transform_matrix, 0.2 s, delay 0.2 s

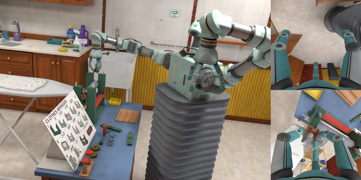R 448 -582 302, -1 0 -100, 46 89 -1, 34, tips 0 -41 149, 15 8 146, -15 8 146. L 271 408 528, 0 0 -100, 0 -100 0, 142, tips 0 82 147, 71 -41 147, -71 -41 147. Base. Camera 898 1199 840, -38 -86 -35, -92 37 9
right matrix: -0.888 0.460 -0.008 0.448 0.460 0.888 -0.004 -0.582 0.005 -0.007 -1.000 0.302; gripper: 0.034; thumb: 0.000 -0.041 0.149; index: 0.015 0.008 0.146; middle: -0.015 0.008 0.146
left matrix: 1.000 0.000 -0.002 0.271 0.000 -1.000 0.000 0.408 -0.002 0.000 -1.000 0.528; gripper: 0.142; thumb: 0.000 0.082 0.147; index: 0.071 -0.041 0.147; middle: -0.071 -0.041 0.147
base: 0.000 0.000 0.000

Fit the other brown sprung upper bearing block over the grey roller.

right matrix: -0.892 0.453 -0.009 0.448 0.453 0.891 -0.043 -0.583 -0.011 -0.043 -0.999 0.247; gripper: 0.020; thumb: 0.000 -0.034 0.147; index: 0.013 0.003 0.144; middle: -0.013 0.003 0.145
left matrix: 1.000 0.000 -0.002 0.271 0.000 -1.000 -0.002 0.408 -0.002 0.002 -1.000 0.528
